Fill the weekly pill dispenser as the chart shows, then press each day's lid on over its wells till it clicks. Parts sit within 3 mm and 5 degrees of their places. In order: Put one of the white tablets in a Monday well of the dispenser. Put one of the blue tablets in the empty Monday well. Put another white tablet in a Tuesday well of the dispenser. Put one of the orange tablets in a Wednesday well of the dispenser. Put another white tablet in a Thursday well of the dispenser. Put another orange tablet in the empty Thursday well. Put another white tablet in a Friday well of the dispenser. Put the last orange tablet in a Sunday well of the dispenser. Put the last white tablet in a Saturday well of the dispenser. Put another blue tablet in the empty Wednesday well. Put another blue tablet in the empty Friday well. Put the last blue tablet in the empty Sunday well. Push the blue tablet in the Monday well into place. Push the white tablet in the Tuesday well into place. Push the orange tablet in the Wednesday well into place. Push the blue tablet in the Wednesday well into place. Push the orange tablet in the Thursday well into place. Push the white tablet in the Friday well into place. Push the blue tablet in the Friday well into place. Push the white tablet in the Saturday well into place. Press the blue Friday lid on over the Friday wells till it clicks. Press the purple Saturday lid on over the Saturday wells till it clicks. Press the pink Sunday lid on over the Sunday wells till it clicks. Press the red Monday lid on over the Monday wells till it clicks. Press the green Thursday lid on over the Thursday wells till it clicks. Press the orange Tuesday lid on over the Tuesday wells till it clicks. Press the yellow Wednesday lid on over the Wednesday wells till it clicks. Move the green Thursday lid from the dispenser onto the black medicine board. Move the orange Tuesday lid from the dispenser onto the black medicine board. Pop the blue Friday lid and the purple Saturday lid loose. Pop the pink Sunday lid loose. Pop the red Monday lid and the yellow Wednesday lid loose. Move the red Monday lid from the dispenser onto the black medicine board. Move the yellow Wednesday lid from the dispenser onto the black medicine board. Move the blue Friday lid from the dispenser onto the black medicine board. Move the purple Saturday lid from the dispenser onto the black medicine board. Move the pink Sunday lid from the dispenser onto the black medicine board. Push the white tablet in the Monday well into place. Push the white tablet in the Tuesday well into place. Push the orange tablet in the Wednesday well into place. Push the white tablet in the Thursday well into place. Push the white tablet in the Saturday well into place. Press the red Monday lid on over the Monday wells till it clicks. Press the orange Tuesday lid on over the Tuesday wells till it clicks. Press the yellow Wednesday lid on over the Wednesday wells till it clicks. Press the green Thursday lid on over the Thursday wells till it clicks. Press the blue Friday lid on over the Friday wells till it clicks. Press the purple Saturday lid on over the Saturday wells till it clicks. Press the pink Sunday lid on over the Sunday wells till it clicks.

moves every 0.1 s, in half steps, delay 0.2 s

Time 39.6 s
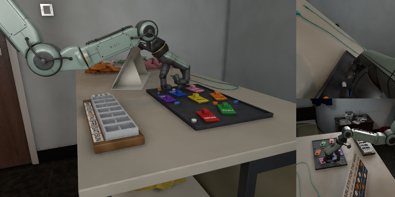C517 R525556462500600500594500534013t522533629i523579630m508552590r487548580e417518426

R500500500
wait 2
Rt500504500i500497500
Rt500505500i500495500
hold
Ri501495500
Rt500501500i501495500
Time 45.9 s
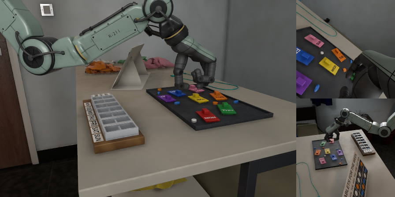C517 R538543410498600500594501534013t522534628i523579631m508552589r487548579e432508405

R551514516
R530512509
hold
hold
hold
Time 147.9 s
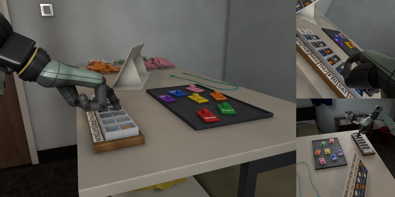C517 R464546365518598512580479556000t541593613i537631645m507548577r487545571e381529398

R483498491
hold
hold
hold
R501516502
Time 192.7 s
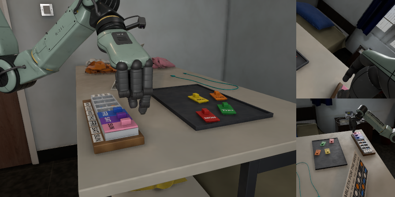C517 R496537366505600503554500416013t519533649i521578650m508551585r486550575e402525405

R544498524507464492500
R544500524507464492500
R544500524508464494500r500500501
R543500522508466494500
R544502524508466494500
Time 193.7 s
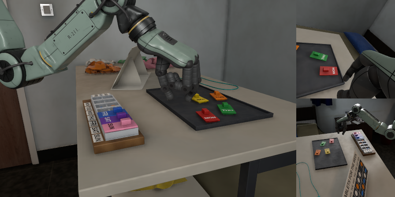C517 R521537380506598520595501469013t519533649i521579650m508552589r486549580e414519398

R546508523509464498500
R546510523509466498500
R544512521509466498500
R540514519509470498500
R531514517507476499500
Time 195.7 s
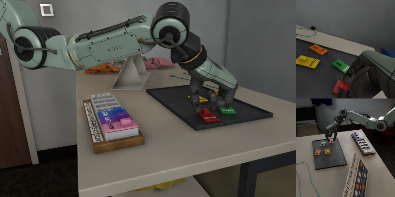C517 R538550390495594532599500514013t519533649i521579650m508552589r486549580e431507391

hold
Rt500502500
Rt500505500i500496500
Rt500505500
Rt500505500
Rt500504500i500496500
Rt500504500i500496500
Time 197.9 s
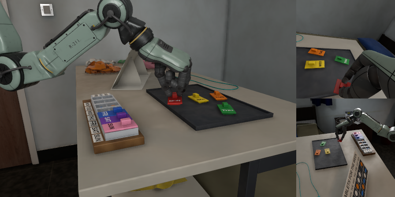C517 R511538401512595530593500464002t517541649i522570650m508554577r486551569e400526406

R426492532498536501500
R428492531500538503500
R428492531501538502500
R426494532501538502500
R425498531500538503500
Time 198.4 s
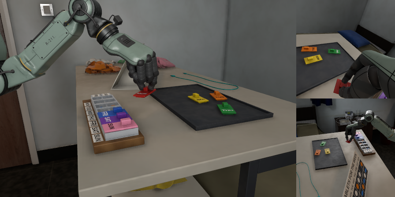C517 R493536408521595525576500436002t517541649i522570650m508555576r486551568e381530413

R425498531500536503500
R426500532501536502500t506517495r500500499
R429504532501538502500
R438508528500534503500
R452512520500526503500
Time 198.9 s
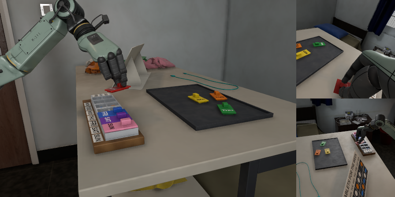C517 R473535416529594516549500413002t518541649i522570650m508555576r486551568e368530413

R471510512501516502500
R489506506
hold
hold
R501504502498500501500
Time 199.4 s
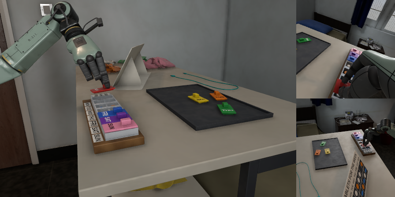C517 R464537420531594511533500406002t518541649i522570650m508555576r486551567e366530412

R498516504498508501500
R496528505498516501500
R498526504498512501500
R498518501
R500514500
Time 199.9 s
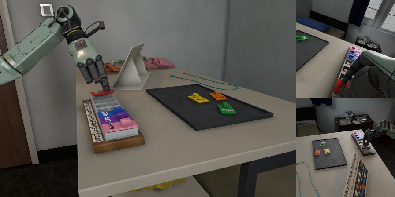C517 R464541420531595507526499403002t518541649i522570650m508555576r486551567e366530412

R500516500501500502500
R500528500
R500546500
R500556500t501515495i502486495
R503564500498500504500
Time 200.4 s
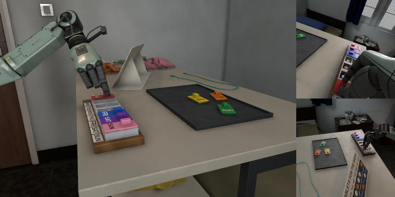C517 R463543420532594508525500403000t520543648i521571650m508555576r486551567e365530411

R503566500
R508504501501500502500
hold
hold
hold
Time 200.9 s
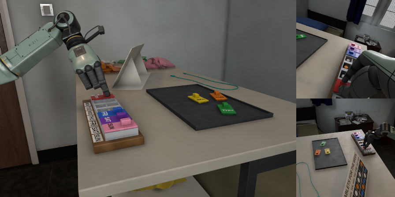C517 R464543420533594511526502403000t518544648i521571650m508554575r486551567e365531411

R500506500497500500500
hold
R501504502
R500502500
R500500500t501513496
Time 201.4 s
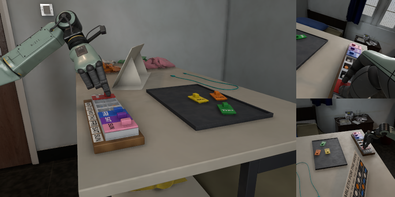C517 R464543420533594510525501403000t519544648i521571650m508554575r486551567e365530411

Rt500507498i501493498
R500502500t500501500i500501500
R500504500t500499500
Ri500501500
R500496500t500498500
R502486499t500498500i500501500
R518476496500494500500t500493500i499505500m500500501r500499501
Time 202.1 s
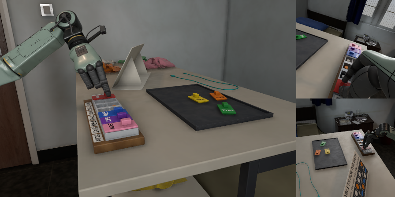C517 R464543420533594509526501403002t519543648i521573650m508554575r486551567e365530411

R542476492498484501500t500492500i499506500m500499506r500498506
R567482488498474504500i499504500m500498508r500499507
R586486484498468504500m500499509r500500508
R594490480497466502500m500501505r500499506
R594492480497466502500m499501504r500499505
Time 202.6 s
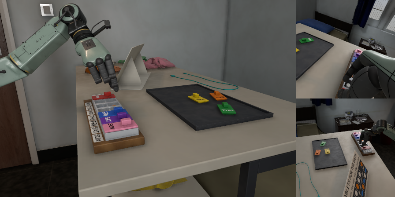C517 R475538418529595513539501408013t519534648i520579650m508553582r486550573e375530415

R593494483497466502500r500499503
R595496482497464502500m500500502
R595498482496464501500m500500502
R595500482496466501500
R595500482496466501500m500499502
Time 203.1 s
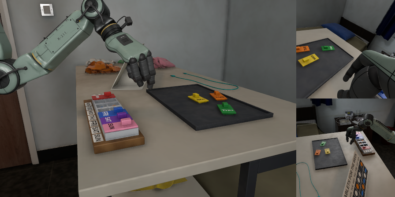C517 R501537413519596519568501426013t519534648i520579650m508553587r486549579e395527415

R596500483497466500500
R595504485497466500500
R593506483496464501500
R593506483494464499500
R595508485494466499500
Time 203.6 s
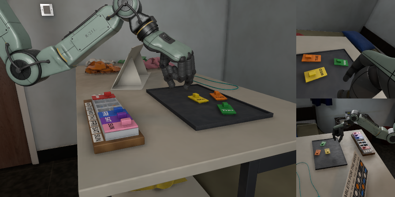C517 R526537408510597520588501452013t519534648i520579650m508552589r486549579e417519410

R590510486496468498500
R585512485496470498500
R568514490496474498500
R549512492498480497500
R528510496499490498500
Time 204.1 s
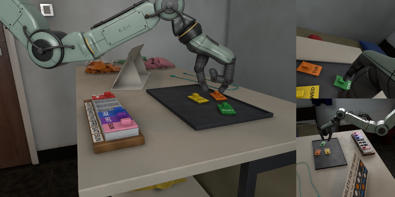C517 R552540403502598517599501484013t519534648i520579650m508552589r486549579e437504404

R510504500
hold
hold
hold
hold
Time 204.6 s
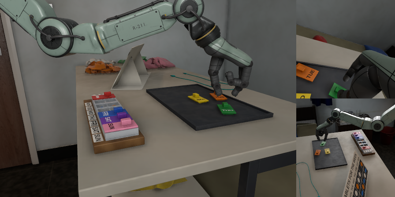C517 R556542403502599517599500489013t519534648i520579650m508552589r486549579e440501403

R501502502500498500500
hold
hold
R500502500
R498514501
R498528501500502500500
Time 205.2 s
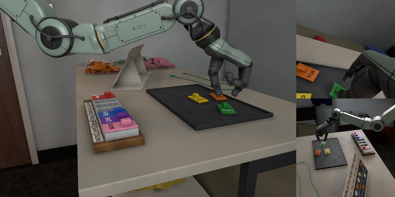C517 R556542403502599517599500490013t519534648i520579650m508552589r486549579e440501403

R498532501
R498526501
R500518500
R500510500
R500506500
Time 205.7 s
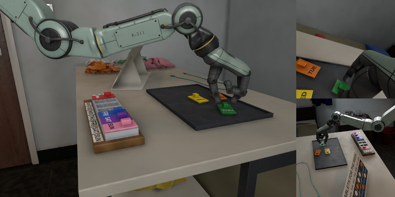C517 R556549403502599517599500489013t519534648i520579650m508552589r486549579e439502403

R500502500
hold
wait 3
R499498498
hold
hold
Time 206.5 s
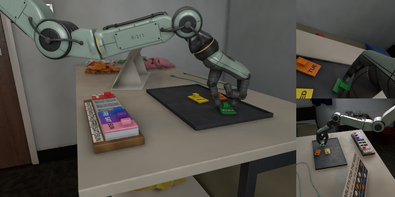C517 R556550403502599517599500489013t519534648i520579650m508552589r486549579e439502403

hold
Rt500502500i500497500
Rt500504500i500495500
hold
Rt500503500i501495500
Rt500503500i501495500
Ri501495500
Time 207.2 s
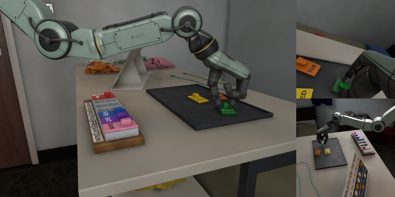C517 R555550403502599517599500489007t519537648i521574650m508552589r486549579e439502403

Rt500503500i500495500
Rt500500501i500497500
Rt501504499i501495498m500500499
Rt501510497i502490496m500500496r500500497
Rt501515495i502486495
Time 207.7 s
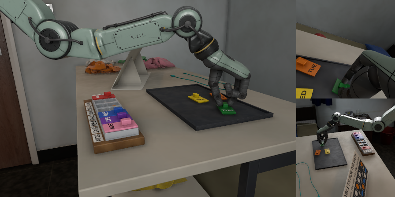C517 R556549403502599517599500489003t519539649i522569650m508552589r486549579e439502403

Ri502487495m500500496r500500496
R500494500i502486495m500500496r500500497
R500482500t502514496m500500496r500500497
R486472498500506500500m500500496r500500497
R462466494500516500500m500500496r500501497
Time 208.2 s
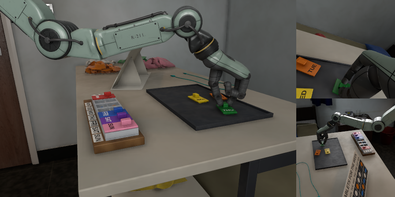C517 R555549403502599517599500489001t519540648i522568650m508553583r486549575e439502403

R440468491500524500500
R429468490500528500500m500500497r500501497
R420470489500532500500m500501497r500501497
R413472486500534503500
R408474486500536503500t503514496m500501498r500501498
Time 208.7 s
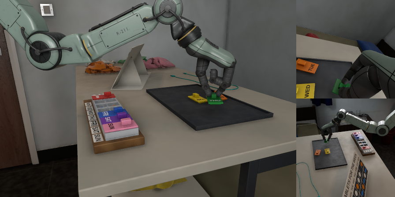C517 R540539400507598516594498466001t519540648i522568650m508553578r486550570e425513406

R405476485500536503500
R405478485500536503500
R405480485500536503500
R405484485500536503500
R404488484500536503500
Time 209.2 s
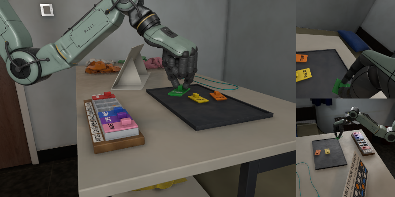C517 R516533397512598513579499439002t519540648i522568650m508554576r486551568e408523410

R404492484500536503500
R402498485500536503500
R405506485500536503500
R413516486500534503500
R425526488500530503500
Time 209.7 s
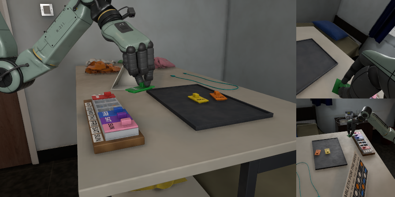C517 R487530392516598508551499414002t519540648i522568650m508554576r486551568e391528413

R448532492500524503500
R469528496500516503500
R486516498
R496506498501502502500
hold
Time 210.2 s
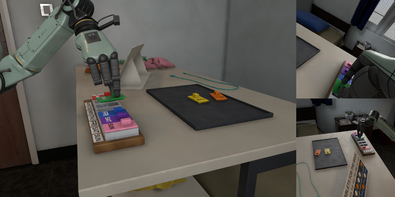C517 R475537390517598505534499406002t519540648i522568650m508554576r486551568e380530413

hold
R501514502498510501500
R503526500500518503500
R504524502501514502500
R501516502
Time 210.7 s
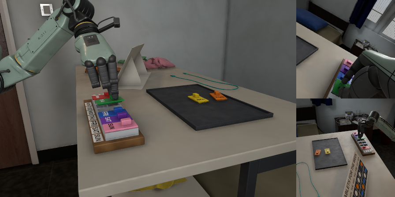C517 R475539390516599504529500404002t519540648i522568650m508554576r486551568e381530413

R498514501
R499514498
R500526500
R500542500
R500552500
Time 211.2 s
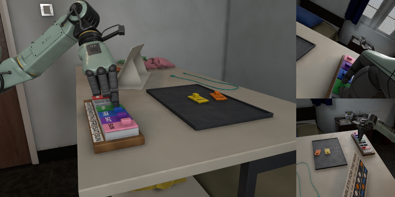C517 R475543390517599504525500403001t519541648i522568650m508554576r486551568e379530413

R500562500
hold
R501560502
R501540502
R501518502
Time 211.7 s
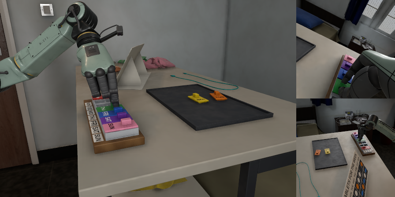C517 R475543390518598505525500403001t519540648i522568650m508554576r486551568e379530413

R501504502
R500492503
hold
R500494500
R500494500499500498500
